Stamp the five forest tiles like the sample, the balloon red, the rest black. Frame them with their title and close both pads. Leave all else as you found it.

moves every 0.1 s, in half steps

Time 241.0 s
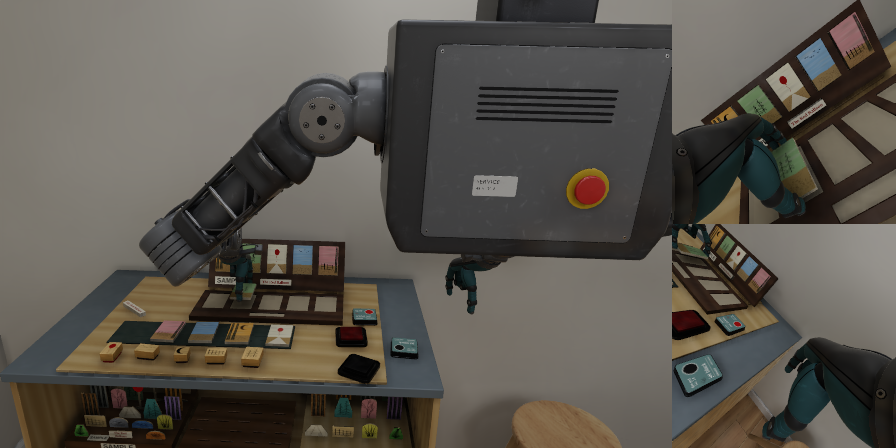C519 R576632502499600500471500596053t515500624i515593625m506544574r490540566e670560457 L441648541500600501497501400080t515500624i524405626m506404625r490458556e437573429

L513518506
L502514502
L498508500
L500504500
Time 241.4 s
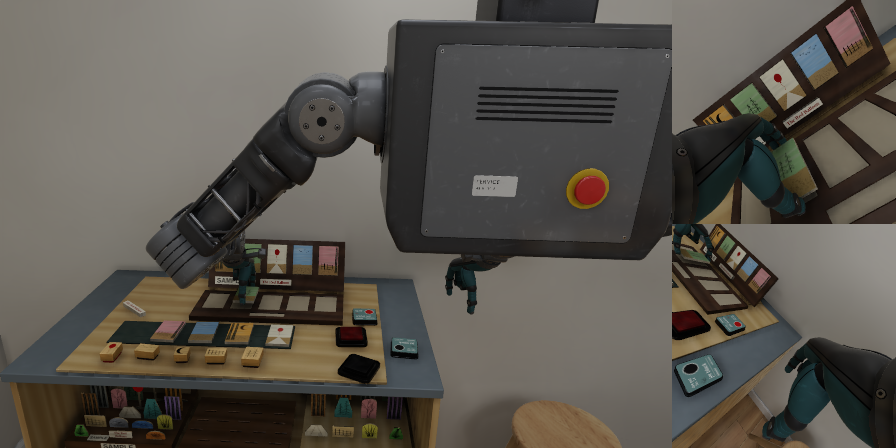C519 R576632502499600499471500596053t515500624i515593625m506544574r490540566e670560457 L442650541500600501497501400080t515500624i524405626m506404625r490458556e439575430

hold
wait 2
L492506499
L486512500
L486514500
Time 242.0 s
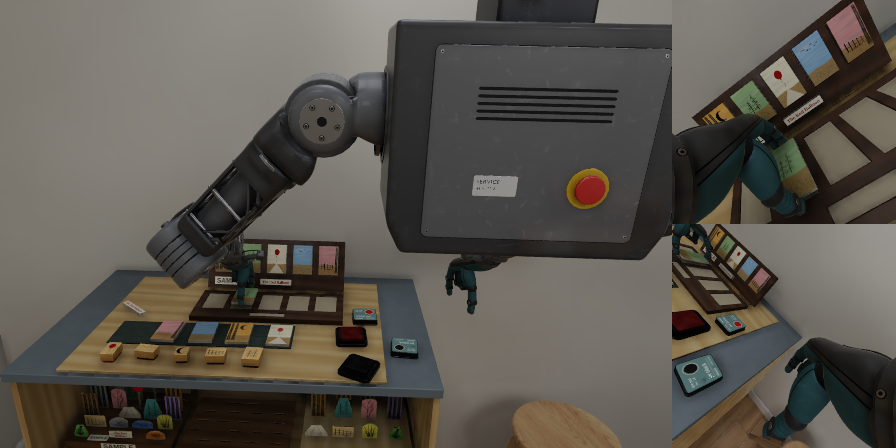C519 R576632502499600499471500596053t515500624i515593625m506544574r490540566e670560457 L440651541500600501497501400080t515500624i524405626m506404625r490458556e439575431

L494514501
L498510500
L500506500
hold
